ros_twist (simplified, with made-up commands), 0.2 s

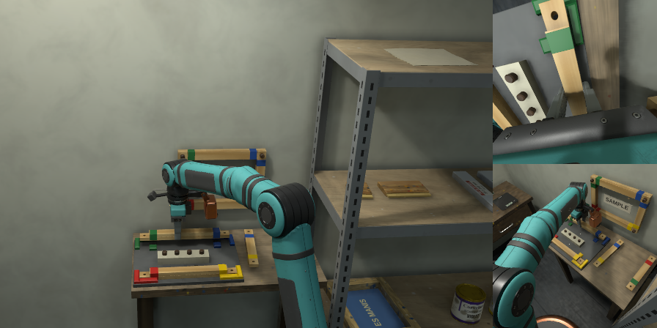R 604 523 852, 0 0 -100, 95 30 0, 29. Base. Camera -1076 93 1882, 91 11 -40, 15 -99 5

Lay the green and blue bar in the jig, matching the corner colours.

twist: {linear: {x: 0.002, y: 0.000, z: -0.059}, angular: {x: 0.00, y: 0.00, z: 0.00}}
gripper: {position: 0.000}
cmd_vel: {linear: {x: 0.000, y: 0.000}, angular: {z: 0.00}}
